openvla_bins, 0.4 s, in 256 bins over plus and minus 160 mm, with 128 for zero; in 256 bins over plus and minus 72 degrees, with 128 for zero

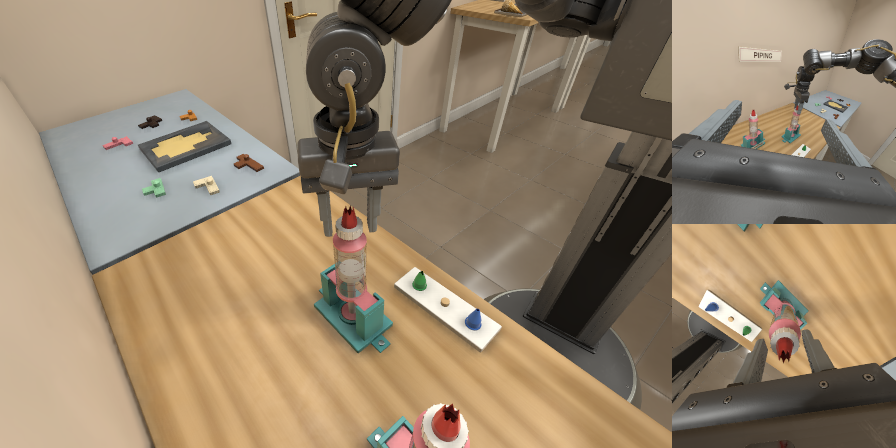R 19 -1 478, 5 74 67, -99 10 -3, 48. L 461 -78 165, -98 -1 20, 16 -60 79, 110. Base. Camera 536, -6 -74 -67

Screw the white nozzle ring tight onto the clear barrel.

128 128 128 128 125 125 59 128 128 128 128 128 128 255 128 128 128
